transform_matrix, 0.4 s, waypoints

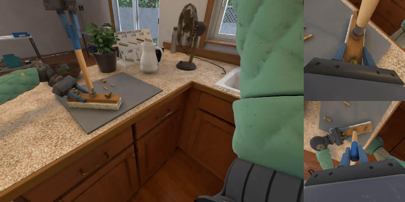R 736 -102 337, 0 0 -100, -62 -78 0, 23. L 765 -71 60, -50 -64 -58, -78 62 -1, 48. Base. Camera 137 -50 408, 68 -46 -57, -55 -83 1
right matrix: 0.781 -0.625 0.000 0.736 -0.625 -0.781 0.001 -0.102 -0.001 0.000 -1.000 0.337; gripper: 0.023
left matrix: -0.367 -0.783 -0.503 0.765 -0.445 0.622 -0.644 -0.071 0.817 -0.012 -0.577 0.060; gripper: 0.048
base: 0.000 0.000 0.000

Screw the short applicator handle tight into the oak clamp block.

right matrix: 0.222 -0.975 0.001 0.736 -0.975 -0.222 0.005 -0.100 -0.005 -0.002 -1.000 0.337; gripper: 0.000
left matrix: -0.356 -0.785 -0.507 0.765 -0.453 0.619 -0.641 -0.071 0.817 0.002 -0.576 0.060; gripper: 0.038
